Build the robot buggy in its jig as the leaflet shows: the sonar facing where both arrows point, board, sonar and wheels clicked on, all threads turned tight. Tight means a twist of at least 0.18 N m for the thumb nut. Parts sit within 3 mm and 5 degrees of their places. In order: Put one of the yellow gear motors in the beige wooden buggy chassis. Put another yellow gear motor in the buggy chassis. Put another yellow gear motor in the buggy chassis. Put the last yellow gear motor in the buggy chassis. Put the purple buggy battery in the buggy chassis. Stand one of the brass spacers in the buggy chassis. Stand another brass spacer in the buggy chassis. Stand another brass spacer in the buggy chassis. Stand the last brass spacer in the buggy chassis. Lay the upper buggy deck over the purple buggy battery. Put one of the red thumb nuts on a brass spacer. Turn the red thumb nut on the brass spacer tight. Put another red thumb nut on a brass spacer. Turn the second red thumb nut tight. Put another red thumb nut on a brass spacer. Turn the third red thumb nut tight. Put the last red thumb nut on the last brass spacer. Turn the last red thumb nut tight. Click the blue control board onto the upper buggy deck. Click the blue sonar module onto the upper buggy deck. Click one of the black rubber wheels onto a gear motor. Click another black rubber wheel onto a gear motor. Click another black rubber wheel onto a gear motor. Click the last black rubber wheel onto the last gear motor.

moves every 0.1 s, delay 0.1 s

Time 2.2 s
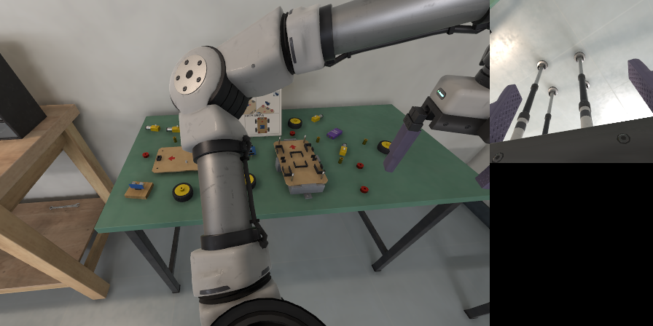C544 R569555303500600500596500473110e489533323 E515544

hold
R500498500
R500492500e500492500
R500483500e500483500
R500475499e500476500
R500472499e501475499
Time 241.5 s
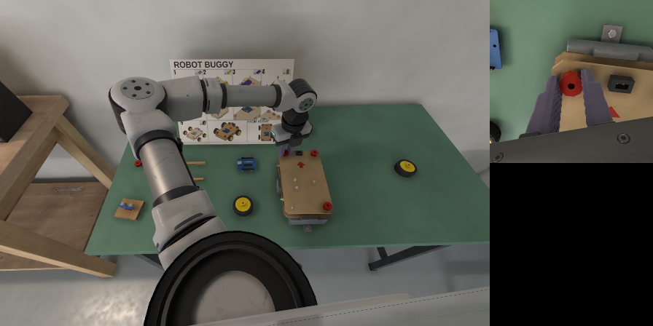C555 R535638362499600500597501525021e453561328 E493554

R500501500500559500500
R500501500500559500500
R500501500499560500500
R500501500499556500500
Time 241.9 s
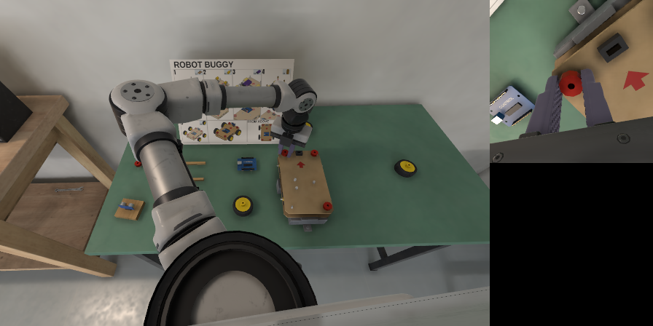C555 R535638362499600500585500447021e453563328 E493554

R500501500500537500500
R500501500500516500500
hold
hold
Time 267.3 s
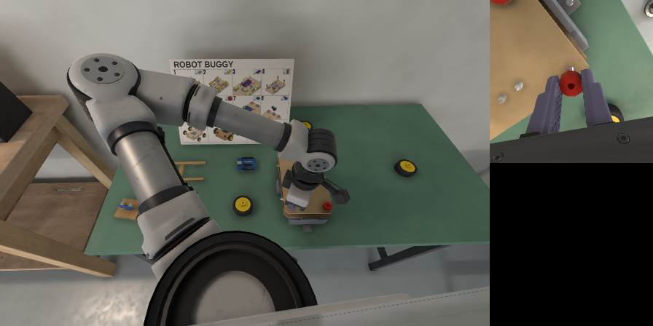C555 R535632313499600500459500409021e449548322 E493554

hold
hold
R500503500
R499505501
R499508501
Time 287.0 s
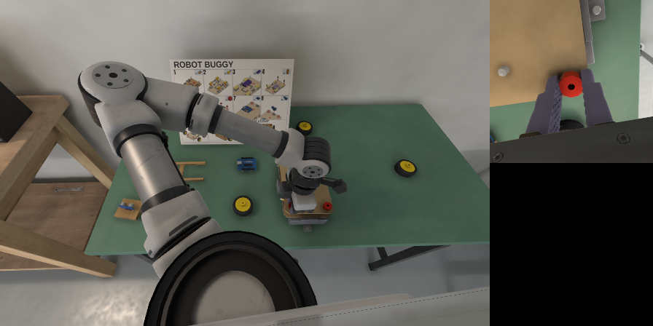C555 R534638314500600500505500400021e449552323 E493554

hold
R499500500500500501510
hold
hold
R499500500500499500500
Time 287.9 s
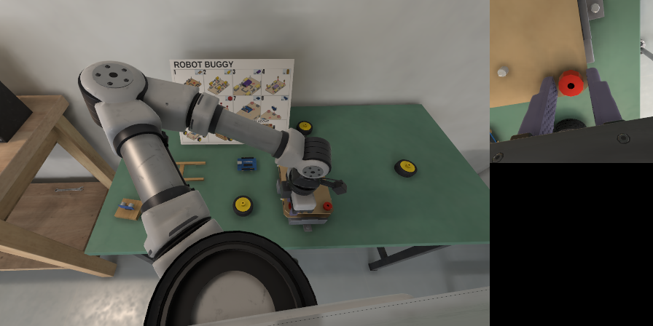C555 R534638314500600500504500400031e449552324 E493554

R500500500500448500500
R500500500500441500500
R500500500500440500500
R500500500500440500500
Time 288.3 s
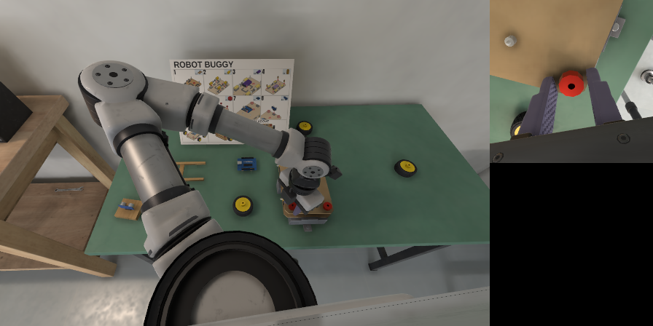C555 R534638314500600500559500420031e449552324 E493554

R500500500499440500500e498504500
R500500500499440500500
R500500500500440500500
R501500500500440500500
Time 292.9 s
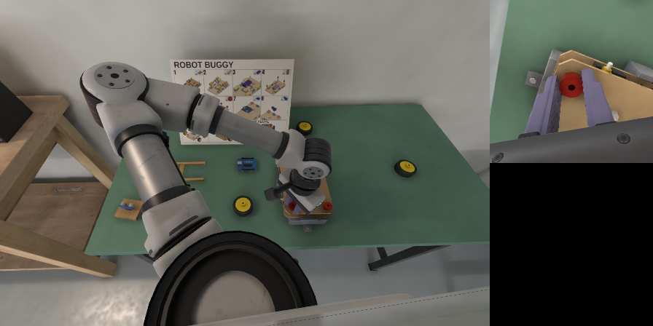C555 R535638313500600500450500587023e449552324 E493554

R500500500500560500500
R500500500500560500500
R500500500501560500500
R500500500501560500500e500503500
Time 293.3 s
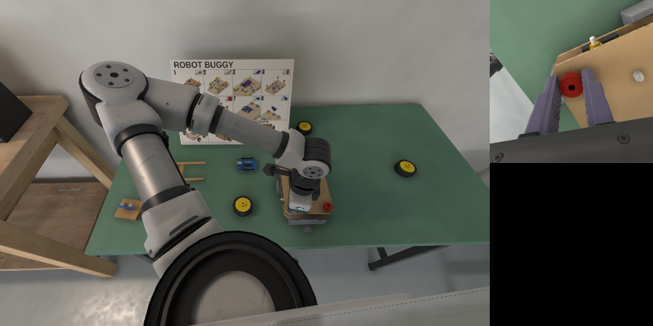C555 R535638314500600500530500595023e449552324 E493554

R500500500500560500500
R500500500500560500500
R500500499500560500500
R500500499500560500500
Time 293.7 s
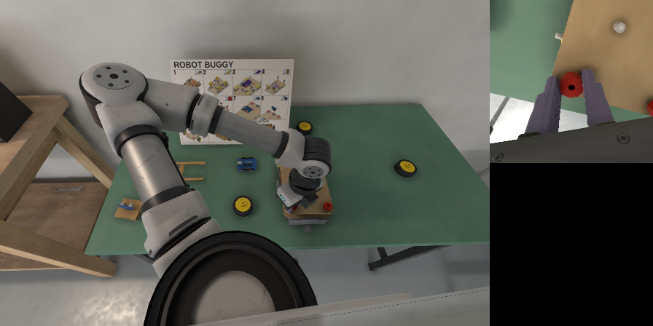C555 R535638314501600500590499543023e449552324 E493554

R500500499500560500500
R500500500500560500500
R500500500500560500500
R499500500500560500500
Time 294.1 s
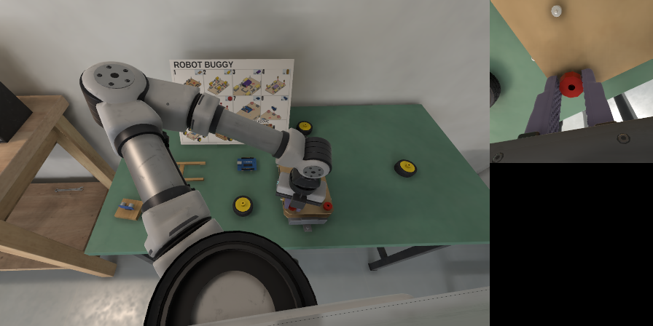C555 R535638314500600500593500463023e449552324 E493554

R499500500501560500500
R499500500501560500500
R500500500500560500500
R499500500500548501500
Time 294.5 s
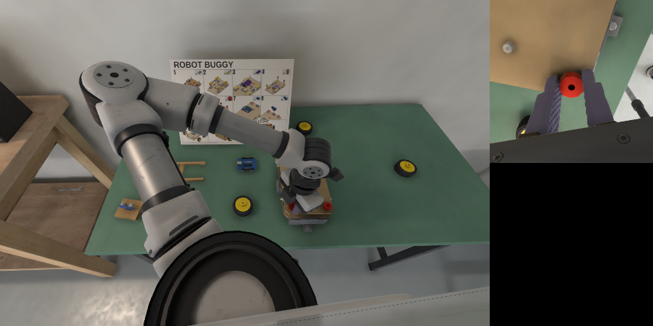C555 R535638314501600500535500406023e449552324 E493554

R499500500500526500500
hold
hold
hold
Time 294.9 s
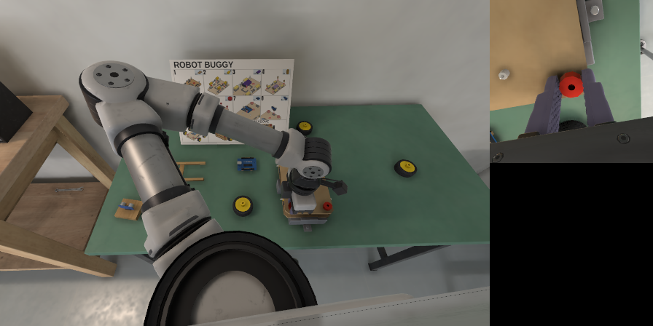C555 R535638314501600500503500400023e449552324 E493554

R500500500500499501510
R500500500500499501508
hold
hold
hold
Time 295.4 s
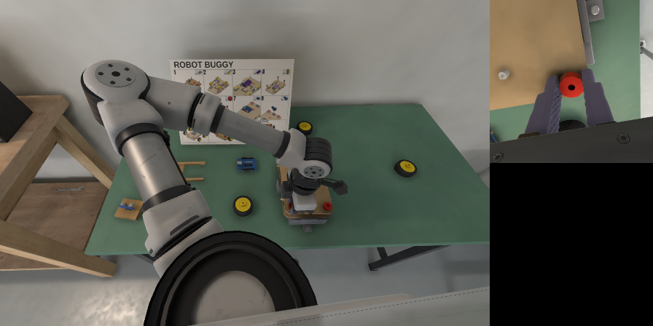C555 R535638313500600500503500400023e450552324 E493554

hold
hold
hold
R500500500500488500500
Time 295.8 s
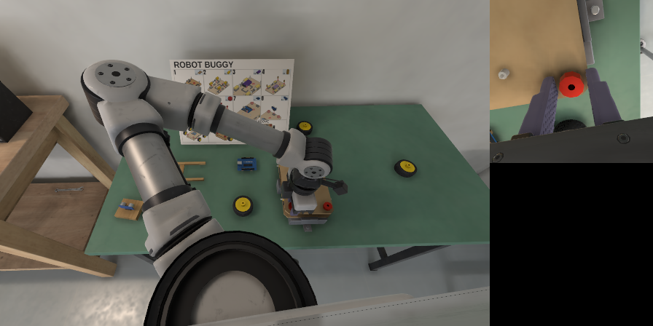C555 R535638314500600500503500400031e450552324 E493554

R500500500500466500500
R499500500500449500500
R499500500500442500500e497503499
R500500500500441500500
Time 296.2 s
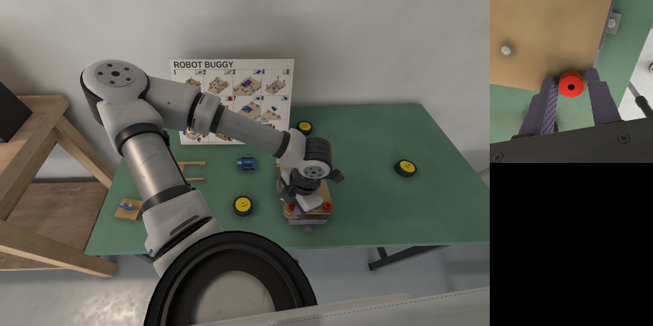C555 R535638314500600500550500413031e450552324 E493554

R500500500500440500500
R500500500500441500500
R500500500500441500500
R500500500500441500500
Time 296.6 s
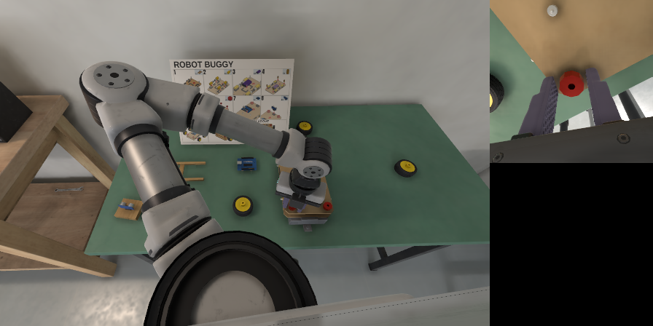C555 R535638313500600500597500477031e449552324 E493554

R500500500500440500500
R500500500500441500500
R500500500500441500500
R500500500500441500500
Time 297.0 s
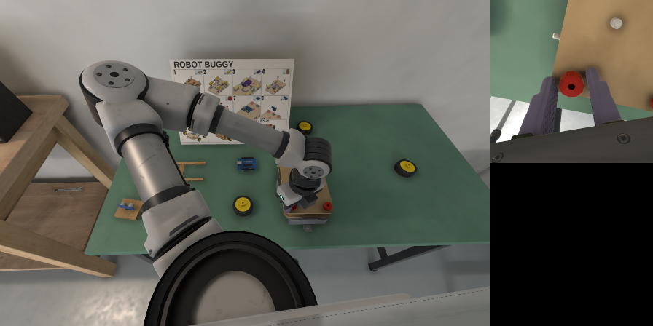C555 R535638314500600500584500555031e449552324 E493554

R500500500500440499500e499503499
R500500500500441499500
R500500500500441500500
R500500500500441500500
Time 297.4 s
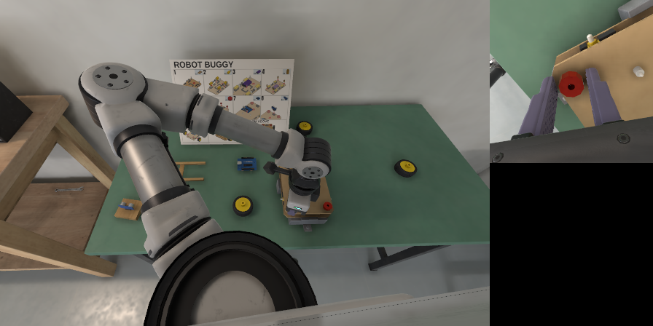C555 R535638314501600500517500599031e449552324 E493554

R500500500500440500500
R500500500500440500500
R500500500500441500500
R500500500500441500500
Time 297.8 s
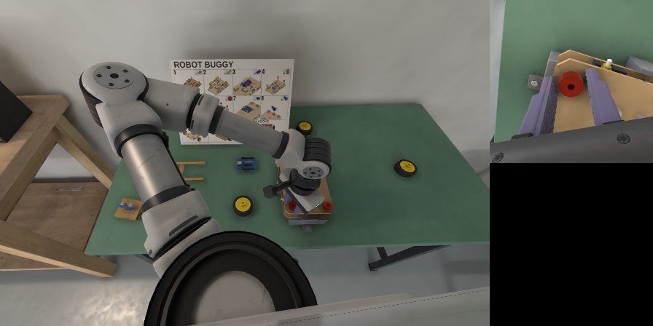C555 R535638314500600500439500580031e449552324 E493554

R499500500500441500500
R499500500500453500500
R500500500500475500500
R500500500500492500500
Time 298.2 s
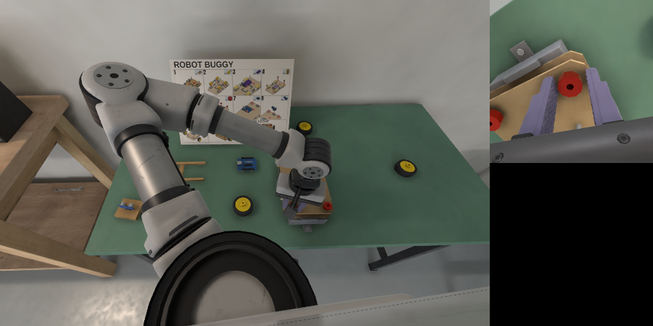C555 R534638314500600501402500521031e449552324 E493554

hold
R500500500
R500500500500501500483
hold
hold
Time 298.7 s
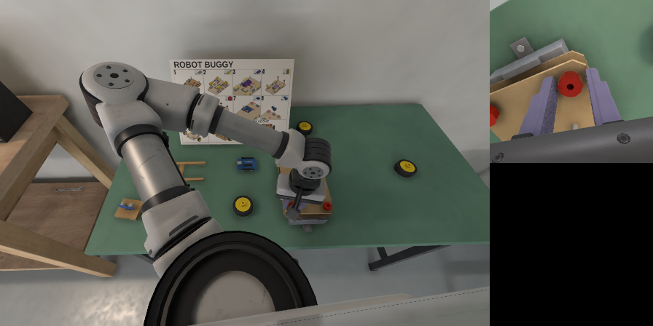C555 R534638314500600501402500519031e449552324 E493554

hold
hold
hold
R500500500500503500500
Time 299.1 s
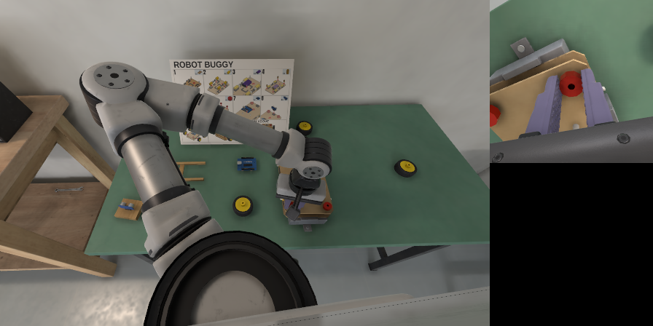C555 R534638314500600501402500519022e449552324 E493554

R500500500500521500500
R500500500500541500490
R500500500500552500500
R500500500500555500500
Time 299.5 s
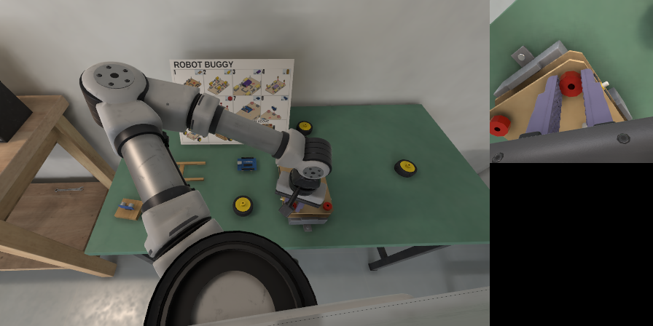C555 R535638314500600501410500545021e449552324 E493554

R500500500500555500500e499503500
R500500500500555500500
R500500500500555500500
R500501500500555500500
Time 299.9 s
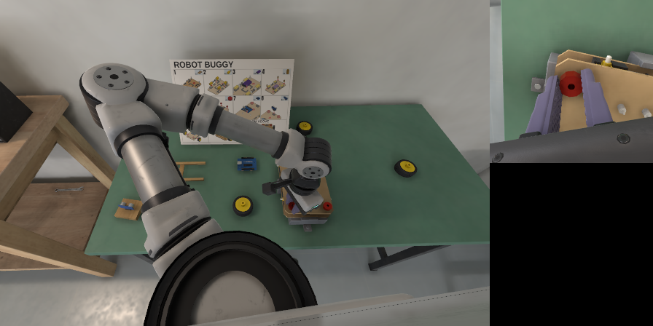C555 R535638314500600500465500594021e449553324 E493554

R500501500500555500500
R500501500500555500500
R500501500500556500500
R500501500500556500500
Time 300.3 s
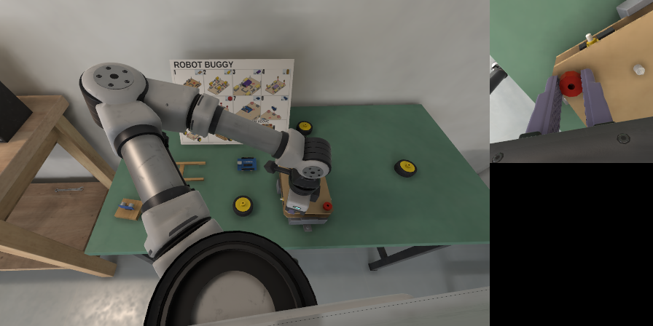C555 R535638314500600500539500592021e449552324 E493554

R500501500500555500500
R500501500500555500500
R500501500500555500500
R500501500500556500500
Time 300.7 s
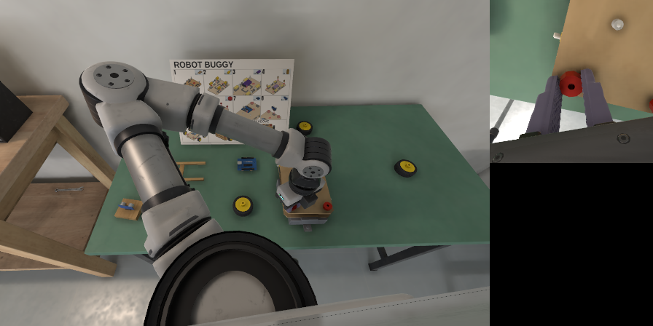C555 R535638314500600500592500540021e449552324 E493554

R500501500500556500500
R499501500500553500500
R499501500500535500500
hold
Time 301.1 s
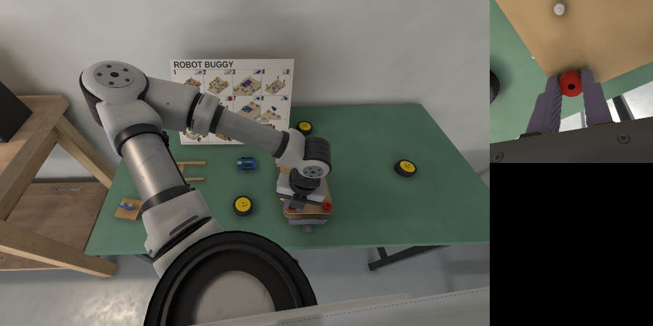C555 R535638314500600500595500467021e449552324 E493554

hold
hold
R500501500501502500515
hold
hold
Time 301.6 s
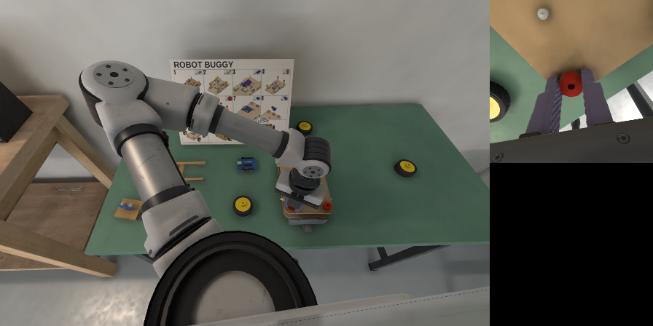C555 R534638314500600500590500456022e449552324 E493554

hold
R500500500
hold
R500497500
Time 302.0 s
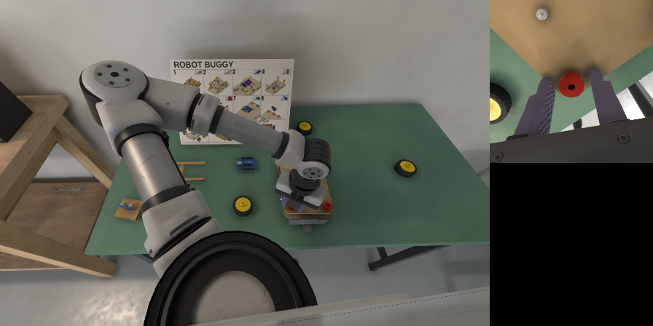C555 R534639314500600501589500455037e449552324 E493554

R500492500
R499484502
R497476505500499500500
R492475513500496500500
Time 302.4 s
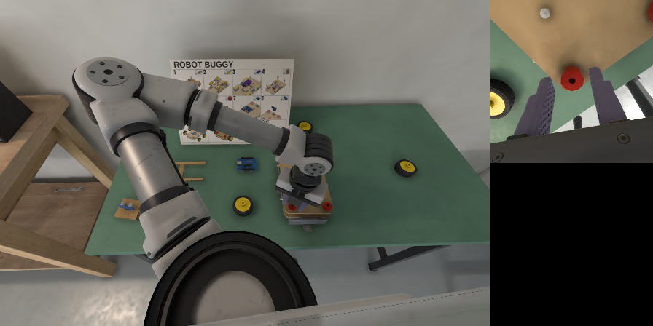C555 R534634314500600501589500455037e449550323 E493554

R485479523499493500500
R477486534499490500500
R471492542500488500500
R468498548500486500500
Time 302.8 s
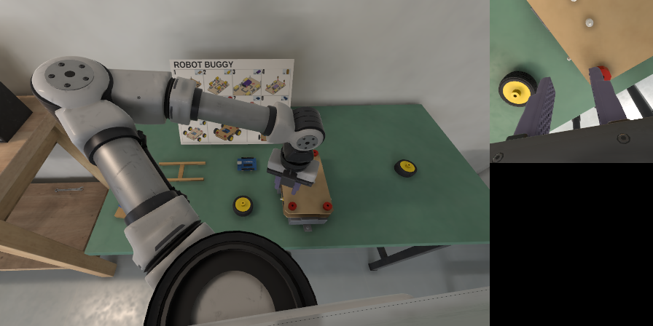C555 R527627324500600500593500464037e442546316 E493554

R467504550500485501500
R466511551500485501500
R466517550501486501500
R468521547501487500500
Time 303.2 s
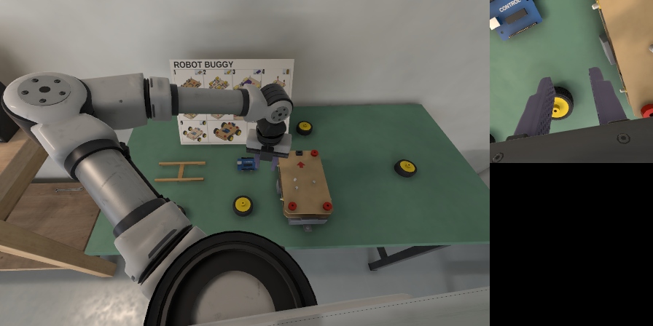C555 R514629344500600499599500484037e435548310 E493554

R471522543501488500500
R477520534501490500500
R484516523501493500500
R492510513500496500500
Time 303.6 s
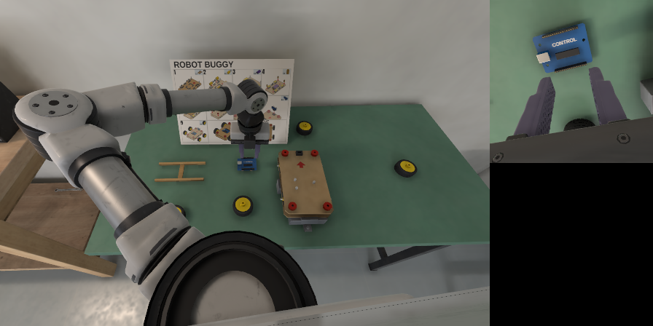C555 R504637359500600500600500499037e432554310 E493554

R497504505
hold
hold
hold
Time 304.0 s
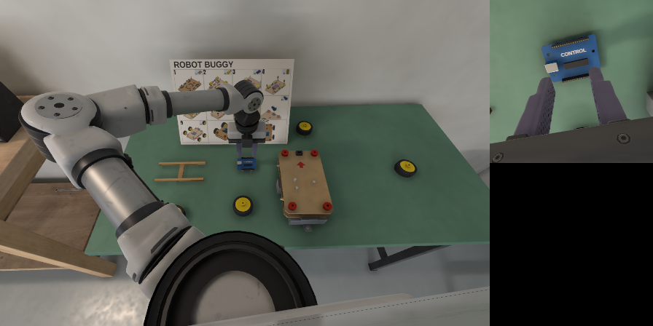C555 R502639362500600499600500502037e432556310 E493554

R500501500501500500540
R500504500501500500540
R500507500500500501540
R501511500500500501538
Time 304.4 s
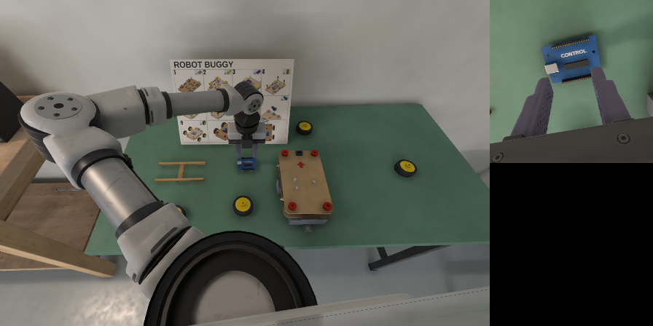C555 R502640362500600500600500502048e432556310 E493554

R501513500
R501514499
R501515500
R501517500
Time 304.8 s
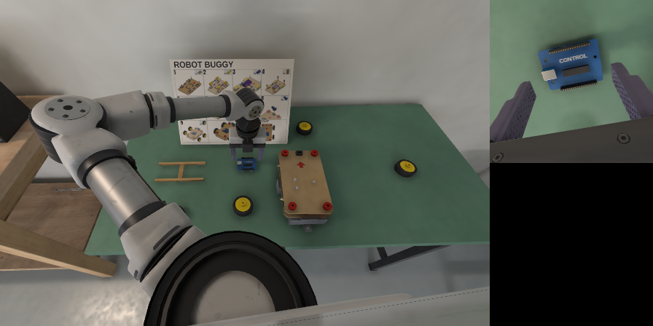C555 R503645361499600500600501502079e433558311 E493554

R500518500
R499518500
R500514500
R501510500
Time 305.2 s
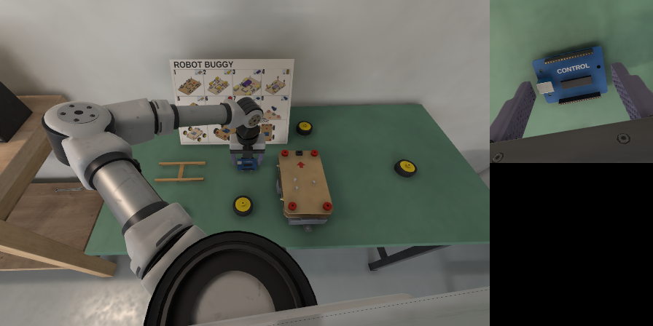C555 R503652362500600500600500502079e433562313 E493554

hold
hold
hold
R500500500500500500460
R500500500500500500460
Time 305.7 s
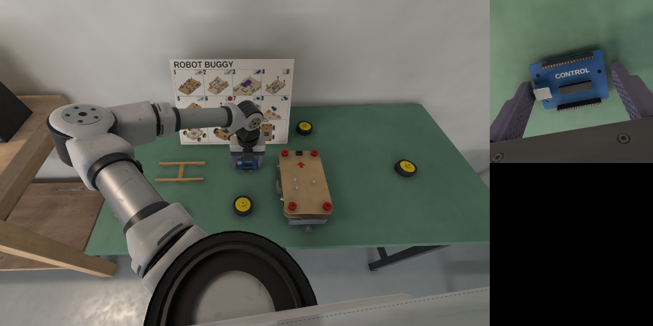C555 R503654362499600500600501502079e434564313 E493554

R500500500500500500460
R500500500500500500460
R500500500500500500490
R500500500500500500490
R500499500500500500490
R500495500
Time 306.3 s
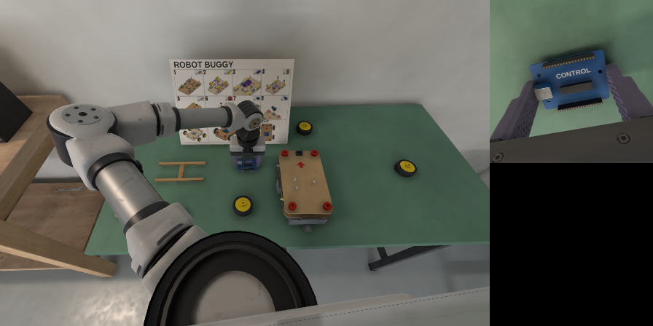C555 R503654362499600500600501502068e434564313 E493554

R500489500
R502477498
R505467497
R512459492
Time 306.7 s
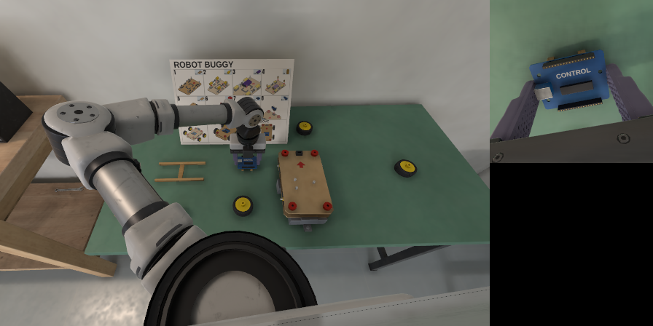C555 R503649361499600500600501502068e433561313 E493554

R520456487
R529456482
R535458478
R539465476
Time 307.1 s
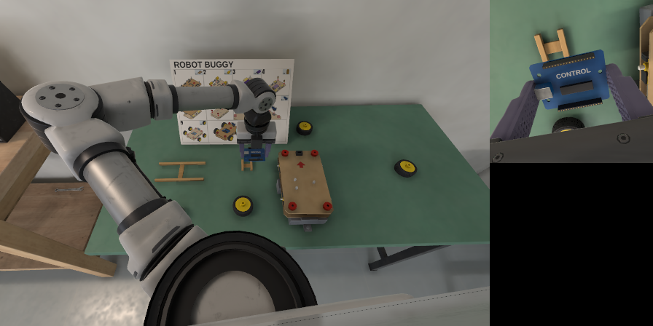C555 R510632357499600501600501502068e435551312 E493554

R540473475499501499500
R539485475
R538495475
R539507474
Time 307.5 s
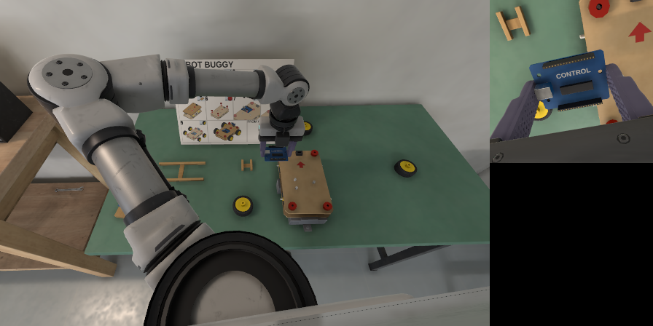C555 R525621347500600500600500501068e443545316 E493554

R539515475500501500500
R535523477
R530525481
R521522486
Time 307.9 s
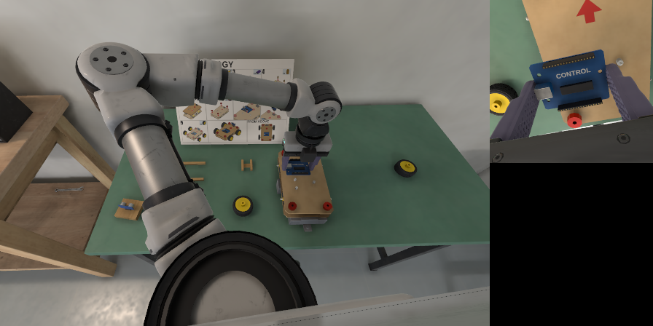C555 R541626337499600500600501500068e454546325 E493554

R514515491
R506508496
hold
hold
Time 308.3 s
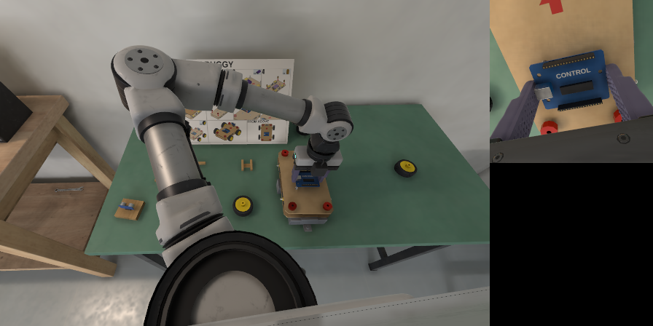C555 R547633333500600500600500500068e461549329 E493554

hold
R500503500
R500507500
R500509500501501500500
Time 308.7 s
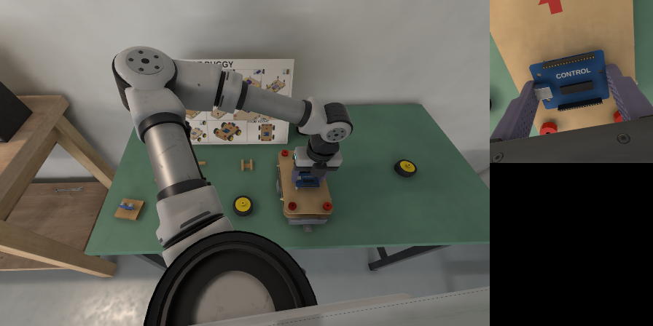C555 R547634333500600500600500500068e461549329 E493554

R500509500
R500507499
R500506500
hold
